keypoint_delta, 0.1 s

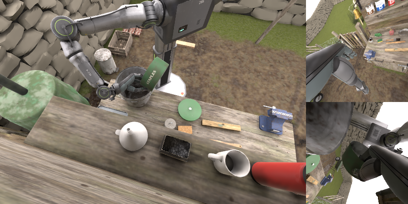R -45 727 406, 94 28 -19, 20 -2 98, 0, tips 21 50 146, 25 65 149, 4 62 148, -16 61 145, -34 73 129. L 743 368 742, 0 100 0, -48 0 88, 114, tips 18 13 147, 25 -124 148, 5 -124 149, -15 -125 145, -33 -123 122. Camera 1109, 0 92 39, 100 1 0

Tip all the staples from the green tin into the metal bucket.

R495502500503491501503492501t493536479i497472485m501489494r502489494l500500500 L500500500501500500501500500
